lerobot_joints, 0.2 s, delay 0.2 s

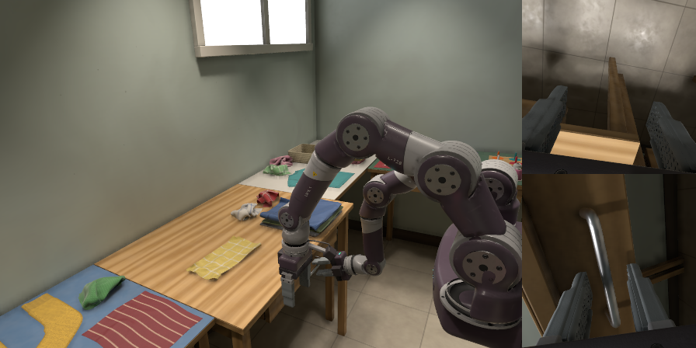R joints 4 83 30 72 -5 -75 -90, 569 -209 706, 94 1 -34, -34 0 -94, 37. L joints -3 28 28 93 0 30 4, 458 167 893, 1 0 -100, -1 100 0, 80. Torso joints 709. Base. Camera 85 840 1485, 54 -78 -32, -84 -54 -7
{"right_j1.pos": 4.3, "right_j2.pos": 83.2, "right_j3.pos": 30.2, "right_j4.pos": 71.9, "right_j5.pos": -4.8, "right_j6.pos": -75.5, "right_j7.pos": -90.5, "right_grip.pos": 39, "left_j1.pos": -3.2, "left_j2.pos": 28.0, "left_j3.pos": 28.5, "left_j4.pos": 92.7, "left_j5.pos": -0.1, "left_j6.pos": 30.3, "left_j7.pos": 3.8, "left_grip.pos": 85, "t1.pos": 709.5, "forward.pos": 0.0, "left.pos": 0.0, "turn_left.pos": 0.0}

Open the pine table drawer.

{"right_j1.pos": 4.1, "right_j2.pos": 84.8, "right_j3.pos": 28.6, "right_j4.pos": 69.4, "right_j5.pos": -4.7, "right_j6.pos": -72.9, "right_j7.pos": -90.2, "right_grip.pos": 36, "left_j1.pos": -3.2, "left_j2.pos": 28.0, "left_j3.pos": 28.5, "left_j4.pos": 92.7, "left_j5.pos": -0.1, "left_j6.pos": 30.3, "left_j7.pos": 3.8, "left_grip.pos": 85, "t1.pos": 709.5, "forward.pos": 0.0, "left.pos": 0.0, "turn_left.pos": 0.0}
